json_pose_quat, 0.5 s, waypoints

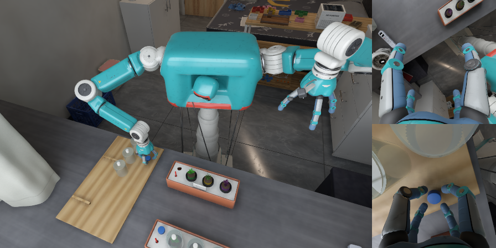R 303 -298 30, -1 -1 -100, -3 100 0, 40, tips 0 -26 123, 28 0 123, 0 28 123, -28 0 123. L 389 302 502, 0 0 -100, 0 -100 0, 126, tips 0 73 123, 73 0 123, 0 -73 123, -73 0 123. Base. Camera 911 19 967, -67 -12 -73, -12 99 -4
{"right": {"position": [0.303, -0.298, 0.030], "rotation": [0.003, 0.016, -1.000, 0.003], "gripper": 0.040, "thumb": [0.000, -0.026, 0.123], "index": [0.028, 0.000, 0.123], "middle": [0.000, 0.028, 0.123], "ring": [-0.028, 0.000, 0.123]}, "left": {"position": [0.389, 0.302, 0.502], "rotation": [0.000, -1.000, 0.000, 0.001], "gripper": 0.126, "thumb": [0.000, 0.073, 0.123], "index": [0.073, 0.000, 0.123], "middle": [0.000, -0.073, 0.123], "ring": [-0.073, 0.000, 0.123]}, "base": [0.000, 0.000, 0.000]}

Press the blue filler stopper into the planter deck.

{"right": {"position": [0.302, -0.298, 0.030], "gripper": 0.022, "thumb": [0.000, -0.014, 0.123], "index": [0.019, 0.000, 0.123], "middle": [0.000, 0.019, 0.123], "ring": [-0.019, 0.000, 0.123]}, "left": {"position": [0.388, 0.302, 0.502]}}
